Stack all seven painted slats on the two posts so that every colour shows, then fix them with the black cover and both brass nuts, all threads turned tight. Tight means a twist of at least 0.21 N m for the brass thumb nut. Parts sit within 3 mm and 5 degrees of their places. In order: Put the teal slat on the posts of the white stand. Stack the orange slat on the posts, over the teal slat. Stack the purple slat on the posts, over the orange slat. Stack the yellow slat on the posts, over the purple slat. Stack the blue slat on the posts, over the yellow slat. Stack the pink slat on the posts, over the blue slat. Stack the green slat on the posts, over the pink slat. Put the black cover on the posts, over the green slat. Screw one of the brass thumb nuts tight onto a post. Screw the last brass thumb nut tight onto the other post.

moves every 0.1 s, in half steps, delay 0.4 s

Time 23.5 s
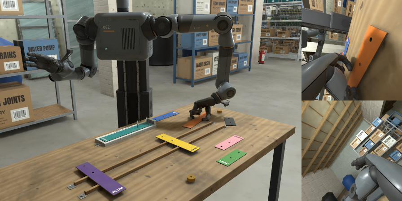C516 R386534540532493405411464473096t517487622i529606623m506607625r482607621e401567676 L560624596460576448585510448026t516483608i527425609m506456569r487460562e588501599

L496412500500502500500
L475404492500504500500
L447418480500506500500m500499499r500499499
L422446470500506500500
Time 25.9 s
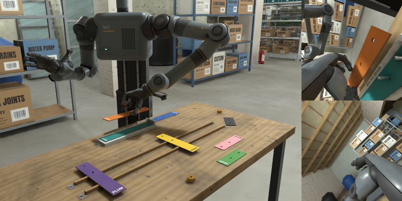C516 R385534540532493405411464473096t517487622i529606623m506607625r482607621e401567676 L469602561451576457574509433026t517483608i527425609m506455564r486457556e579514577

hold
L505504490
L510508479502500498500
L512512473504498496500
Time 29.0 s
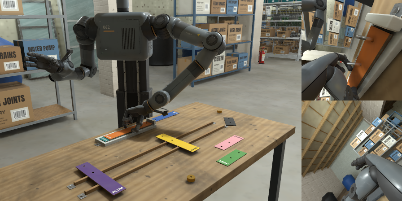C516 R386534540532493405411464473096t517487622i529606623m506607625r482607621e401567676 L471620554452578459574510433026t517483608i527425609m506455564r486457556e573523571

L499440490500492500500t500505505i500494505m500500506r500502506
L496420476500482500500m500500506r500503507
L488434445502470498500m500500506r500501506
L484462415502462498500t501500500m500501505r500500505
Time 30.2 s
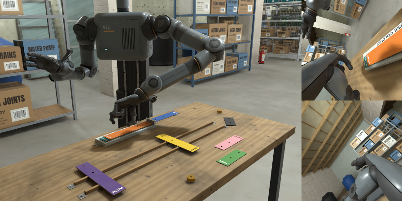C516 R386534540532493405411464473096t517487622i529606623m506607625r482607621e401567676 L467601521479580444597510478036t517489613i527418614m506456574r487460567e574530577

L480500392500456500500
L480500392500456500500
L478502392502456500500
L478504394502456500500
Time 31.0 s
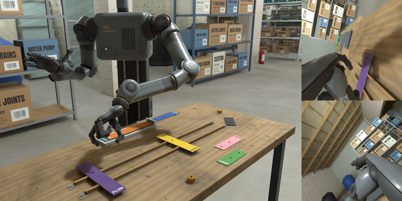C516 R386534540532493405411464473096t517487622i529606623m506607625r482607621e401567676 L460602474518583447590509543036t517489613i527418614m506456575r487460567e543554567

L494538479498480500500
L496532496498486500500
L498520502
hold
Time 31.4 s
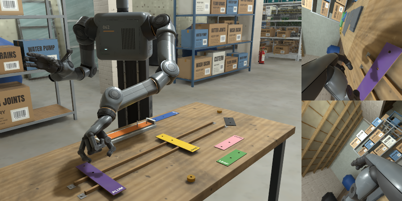C516 R385534540531493405411464473096t517487622i529606623m506607625r482607621e401567676 L457606454531584456573508568036t517489613i527418614m506456575r487460567e518553559

L498500500500500500500
hold
L500502500
L500512502
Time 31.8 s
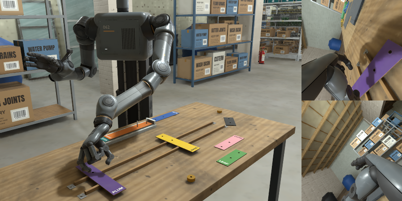C516 R386534540532493405411464473096t517487622i529606623m506607625r482607621e401567676 L456611453535584459567508574036t517489613i527418614m506456575r487460567e509552559

L500524502
L502532500500502500500
L500532500
L500528502
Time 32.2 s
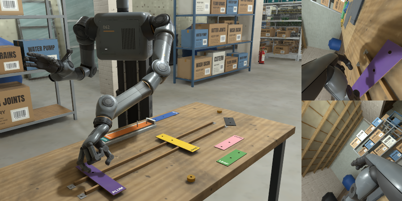C516 R386534540532493405411464473096t517487622i529606623m506607625r482607621e401567676 L456612453535584459567508574036t517489613i527418614m506456575r487460567e508552559

L500520502
L500514502
L500510500
hold
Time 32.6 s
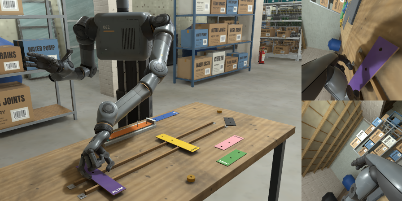C516 R386534540532493405411464473096t517487622i529606623m506607625r482607621e401567676 L456619453535584458567508574036t517489613i527418614m506456575r487460567e505552559

hold
hold
hold
hold
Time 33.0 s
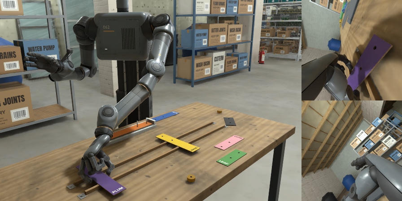C516 R385534540532493405411464473096t517487622i529606623m506607625r482607621e401567676 L456622453535584458567508573036t517489613i527418614m506456575r487460567e503552560

L500502500t500497496i500503496
L500504500t500492495i499509495
L500506500t500488496i499512496
Lt500499500i500501500
L498504502t501497501i500502500m500500498r500500498
L500504500t501496500i500503499m500500497r500500497
Lm500500497
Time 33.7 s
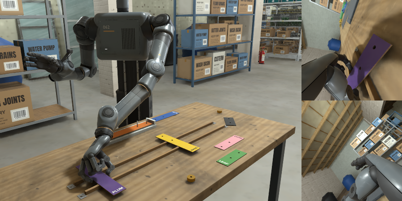C516 R386534540532493405411464473096t517487622i529606623m506607625r482607621e401567676 L457622453535584458567508574030t517486610i527422611m506456575r487460567e502552560

Lt501495499i500504499m500500497r500500497
Lt502493497i500506497m500500497r500500497
Lm500500497r500500497
Lm500500497r500499497
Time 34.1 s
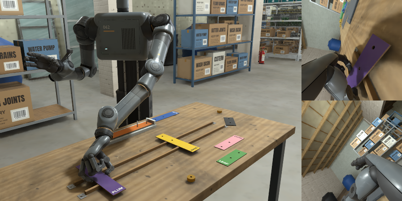C516 R386534540532493405411464473096t517487622i529606623m506607625r482607621e401567676 L456622453535584458567509573027t517484609i527424610m506456573r487460564e501552560

L500498502t501494499
L500492502t501493499
L500484500t501491498i499508498
L500474498
L502452500t501490498i499509498m500500499
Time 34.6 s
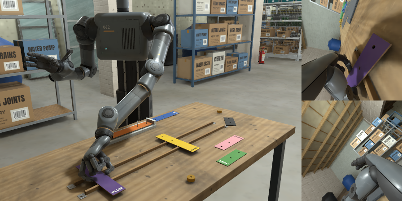C516 R386534540532493405411464473096t517487622i529606623m506607625r482607621e401567676 L457622453535584458567509574026t517484608i527424609m506456569r487459560e501552560

L500432500
L502422500t502489498i499511497m500499499
L502426500
L500444500t502487497i499512496m500499499r500499499e521490490
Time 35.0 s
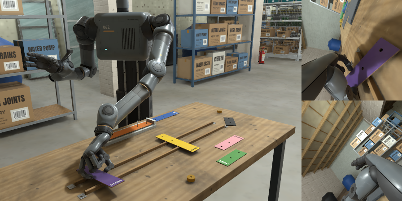C516 R385534540532493405411464473096t517487622i529606623m506607625r482607621e401567676 L456619453535584458567509573026t517483608i527424609m506456568r487459559e504552560

L498464500i499513495m500500498
L500482500
Lt503485496i499514495r500500498
hold
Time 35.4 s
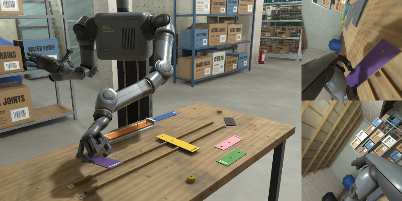C516 R386534540532493405411464473096t517487622i529606623m506607625r482607621e401567676 L457603453535584458567509573026t517483608i527424609m506456566r487459559e512553559

hold
B497500500
B488500500
B474500499
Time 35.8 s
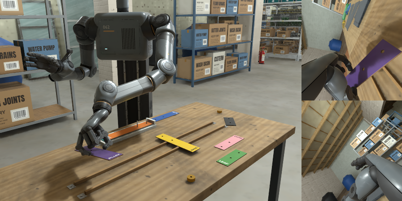C516 R386534540532493405411464473096t517487622i529606623m506607625r482607621e401567676 L456599453535584458567508573026t516483608i527424609m506456565r487458558e514551558

L504494506 B462501493
B452501488
B444502489
B439502491
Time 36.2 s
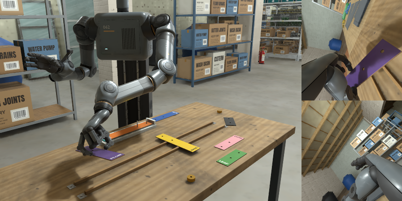C516 R387534540533493406411464472096t517487622i529606623m506607625r482607621e401567677 L459599454536584459566508574026t516483608i527424610m506456564r487458557e515551560

B438502493
B440502495
B445502496
B453502497
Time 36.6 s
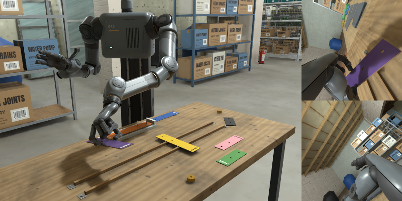C516 R391534561533493406411464472096t517487622i529606623m506607625r482607621e405567697 L463599475536584459566508574026t516483608i527424610m506456564r487458557e519551580

B463502499
B475502500
B488502502
hold
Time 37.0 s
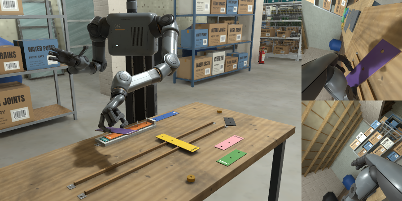C516 R395534588532493405411464473096t517487622i529606623m506607625r482607621e410567724 L466598501535584458567509574026t516483608i527424610m506456564r487458557e523551605

hold
hold
hold
hold
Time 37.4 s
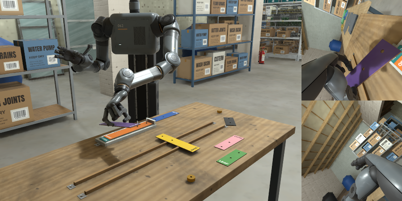C516 R397533601531493405411464473096t517487622i529606623m506607625r482607621e413567736 L467598514535584458568509573026t516483608i527424610m506456564r487458557e525551617

hold
hold
hold
L501500510500510500500 B500500500
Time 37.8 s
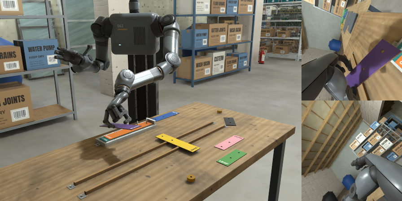C516 R397534599532493405411464473096t517487622i529606623m506607625r482607621e413567735 L468599512535584459567508574026t516483608i527424610m506456564r487458557e526551617

L502498526500522500500
L505500544500536500500
L504500558500548500500
L505500563500554500500
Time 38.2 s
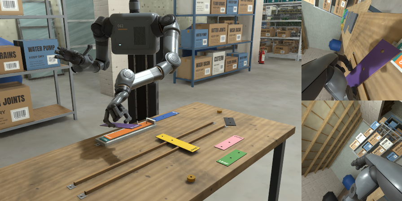C516 R397534599532493405411464473096t517487622i529606623m506607625r482607621e413567735 L468599512535584458567508574026t516483608i527424610m506456564r487458557e526551617

L503500562500556500500e594474505
L503502564500558500500
L501502564502558500500
L501500564502558500500
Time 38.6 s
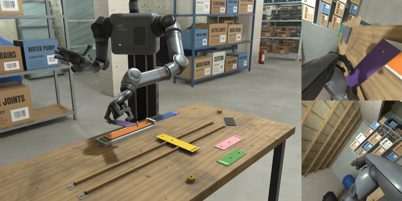C516 R397534599532493405411464473096t517487622i529606623m506607625r482607621e413567735 L468599521523584451584508554026t516483608i527424610m506456564r487458557e539554621

L501502564502558500500
L503504560502554500500
L504504554502550500500e522436480
L504506556502554500500e510474495
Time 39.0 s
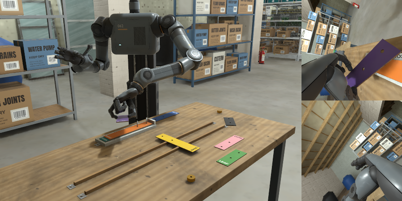C516 R398534599532493405411464473096t517487622i529606623m506607625r482607621e413567735 L468599536501584445599508514026t516483608i527424610m506456564r487458557e558546621

L501506560502556500500
L500510550502550500500
L500516532502540500500
L501520516502530500500
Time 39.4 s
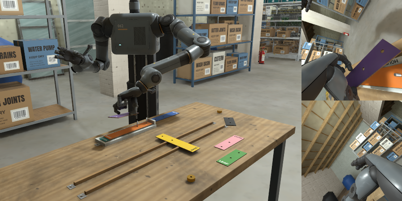C516 R397534599532493405411464473096t517487622i529606623m506607625r482607621e413567735 L469600549480584449596508474026t516483608i527424610m506456564r487458557e567530616

L500518504500522500500
L500512500500512500500
hold
L500500500
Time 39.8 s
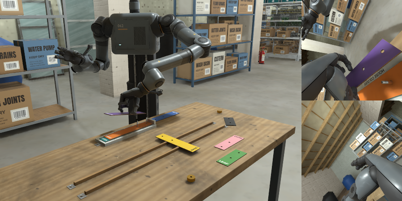C516 R398534599532493405411464473096t517487622i529606623m506607625r482607621e413567735 L468603560463584460581508442026t516483608i527424610m506456564r487458557e566532617

L500500500
L500500500502500498500t504485496i499515494m500499499r500499500
L507504492508500495500
L513510483515498487500
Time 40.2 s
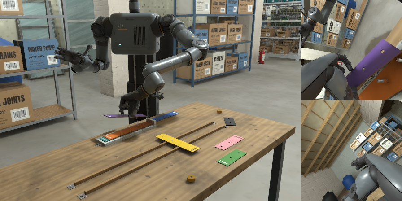C516 R397534599532493405411464473096t517487622i529606623m506607625r482607621e413567735 L468606560459584464574508434026t516483608i527424610m506456564r487458557e563535616

L518514475521498482500
L518516475525498482500
L515516481519498487500
L511514489509498493500
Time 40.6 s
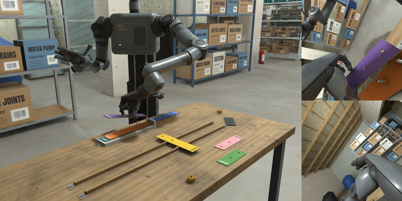C516 R397534599532493405411464473096t517487622i529606623m506607625r482607621e413567735 L469606560460586467575509434027t517483608i527424609m506455564r486457557e562535615

L506510496
L502506500
L502504500
hold
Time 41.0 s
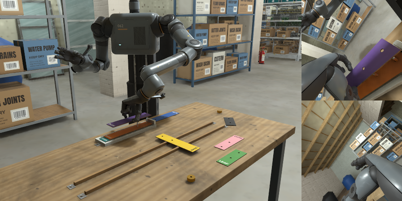C516 R397534599532493405411464473096t517487622i529606623m506607625r482607621e413567735 L473610555471594480577510437027t518483608i527424609m506455564r486457557e554534611

hold
hold
L500500500498502502500
L500502502496504502500
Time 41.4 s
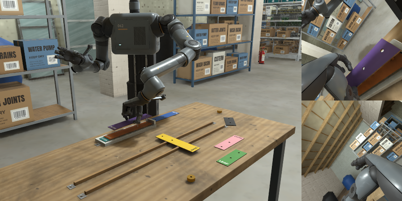C516 R398534599532493405411464473096t517487622i529606623m506607625r482607621e413567735 L474612555473594481577510437027t518483608i527424609m506455564r486457557e553534610

L500508502
L500512500
L500520500e492502497
L500526500
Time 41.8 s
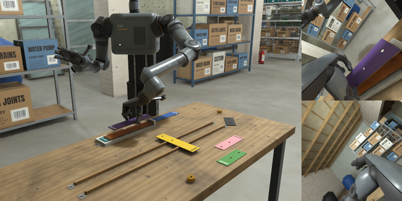C516 R397534599532493405411464473096t517487622i529606623m506607625r482607621e413567735 L474612555472594480577509436027t518483608i527424609m506455564r486457557e553535610

L500528500
L500528502
L500520500
L500514502
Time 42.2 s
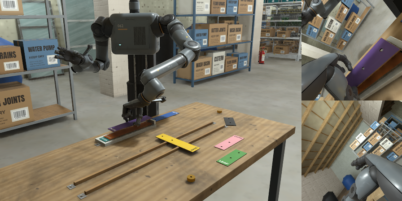C516 R397534599532493405411464473096t517487622i529606623m506607625r482607621e413567735 L474615555472594480576509435027t518483608i527424609m506455564r486457557e552535610

hold
hold
L502506500
L502498500
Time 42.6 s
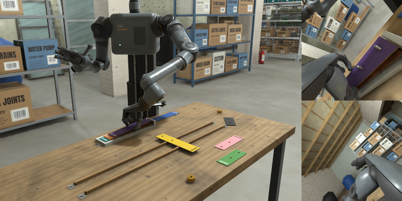C516 R398534599532493405411464473096t517487622i529606623m506607625r482607621e413567735 L474619555472594479576509435027t517483608i527424609m506455564r486457557e549537611

hold
L500496500
L500500500
L500504500
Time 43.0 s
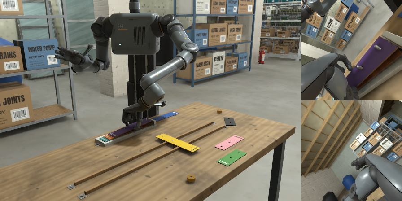C516 R398534599532493405411464473096t517487622i529606623m506607625r482607621e413567735 L474619555472594479576509436027t517483608i527424609m506455564r486457557e549537611

L500508500
L500510500
L500506500
hold
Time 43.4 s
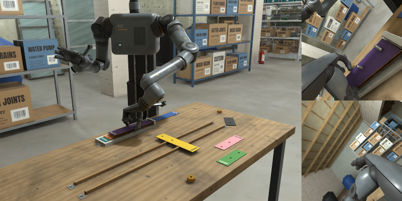C516 R397534599532493405411464473096t517487622i529606623m506607625r482607621e413567735 L474619555472594480576509435027t518483608i527424609m506455564r486457557e549537611

hold
Lt501492499i499508498
Lt501500500i500501500
Lt500501500i500499500
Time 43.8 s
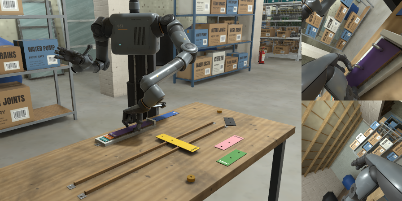C516 R397534599532493405411464473096t517487622i529606623m506607625r482607621e413567735 L474621555472594480576509435027t518483608i527424609m506455564r486457557e548538611

Lt500502500i500498500
Lt500503501i500497501
Lt500505503i500496503m500500501r500500501
L500498500t500505505i500495505m500501505r500501505
Lt500503503m500502507
Lt500501502m500501508r500501505
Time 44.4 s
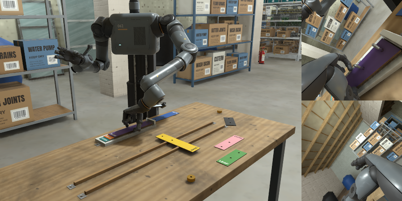C516 R397534599532493405411464473096t517487622i529606623m506607625r482607621e413567735 L474621555472594480576509435028t517484608i527424609m506455564r486457557e548538611

Lr500501505
L500498500m500500504r500501504
L500496500r500501503
L500486500r500501502
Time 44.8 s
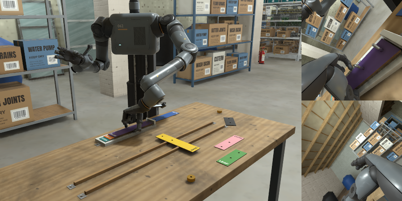C516 R397534599532493405411464473096t517487622i529606623m506607625r482607621e413567735 L474620555472594480576509435036t517489612i527418614m506456568r487458560e548538611

L500474500
L502454498498496500500
L504430494498488502500e546464502
L517428481496476504500e556460506
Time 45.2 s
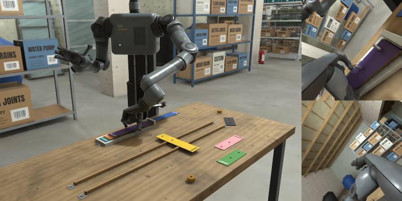C516 R397534599532493405411464473096t517487622i529606623m506607625r482607621e413567735 L474620555472594480576509435035t517489613i527418615m506456574r487459566e549538611

L535448461492462505500e557470516
L546470445489454507500e552480522
L551486440489452507500e541486519
L553496438490452505500e533486517
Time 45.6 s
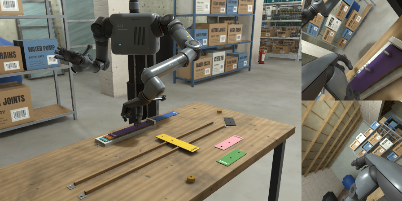C516 R397534599532493405411464473096t517487622i529606623m506607625r482607621e413567735 L474610554472593477579508439035t517489613i527418615m506456574r487460567e555533611

L553498436488450503500
L553502440486452501500
L550502446486456499500
L550500452488458499500
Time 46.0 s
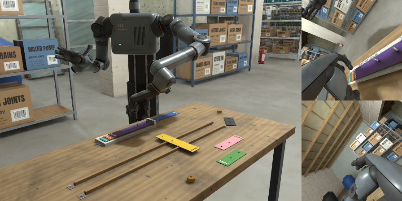C516 R398534599532493405411464473096t517487622i529606623m506607625r482607621e412567735 L484602543478590463594509467036t517489613i527418615m506456574r487460567e566528615

L547500459490462501500e514536527
L549502468490464499500e511572543
L558504470488462497500e504584550
L570502475488456495500
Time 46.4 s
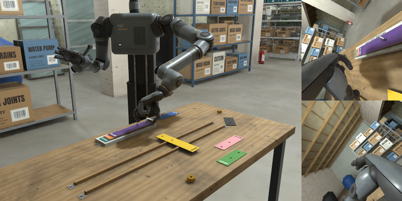C516 R397534599532493405411464473096t517487622i529606623m506607625r482607621e413567735 L496602529494586449600508501036t517489613i527418615m506456574r487460567e571524616

L582506482488450495500
L585514488486448493500
L579524494489450491500
L552536498490458493500
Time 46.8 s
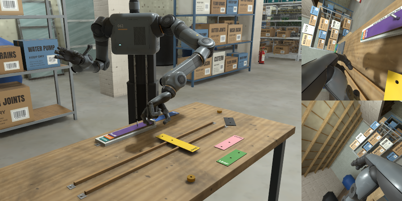C516 R397534599532493405411464473096t517487622i529606623m506607625r482607621e413567735 L507601521508582444596509528036t517489613i527418615m506456574r487460567e573535623

L526544500492468493500
L508540503496476494500
L500528502498484496500
L500514502
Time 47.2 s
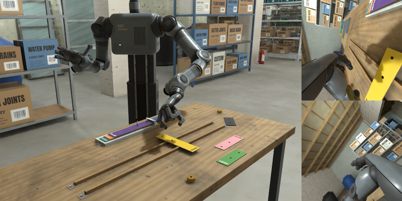C516 R398534599532493405411464473096t517487622i529606623m506607625r482607621e413567735 L524603518532577444580509559036t517489613i527418615m506456574r487460567e568553636

hold
hold
hold
L498514502
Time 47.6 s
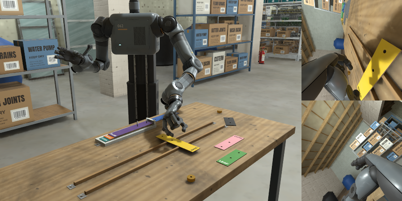C516 R397534599532493405411464473096t517487622i529606623m506607625r482607621e413567735 L528611518544574449568509573036t517489613i527418615m506456574r487460567e558562639

L496526502
L498532504500502498500
L500532504
L500530502
